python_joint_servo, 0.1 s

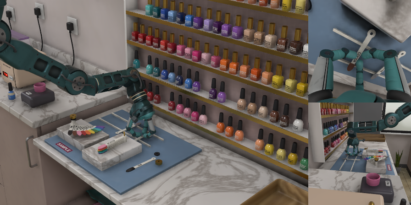R joints 12 44 40 -40 -85 -87, 574 -180 819, 0 0 -100, 19 98 0, 14, tips 0 -16 137, 12 7 137, -14 8 136. Torso joints 696. Base. Camera -672 -1148 1709, 73 53 -43, 59 -81 -1
arm.servo_j([0.215, 0.774, 0.696, -0.699, -1.480, -1.525])
arm.gripper.move(0.014)
arm.move_thumb(0.000, -0.016, 0.137)
arm.move_index(0.012, 0.007, 0.137)
arm.move_middle(-0.014, 0.008, 0.136)
torso.move(0.696)
base.move(0.000, 0.000, 0.000)

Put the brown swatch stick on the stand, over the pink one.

arm.servo_j([0.215, 0.775, 0.689, -0.699, -1.475, -1.521])
arm.gripper.move(0.011)
arm.move_thumb(0.000, -0.014, 0.136)
arm.move_index(0.011, 0.006, 0.136)
arm.move_middle(-0.012, 0.007, 0.136)
torso.move(0.704)
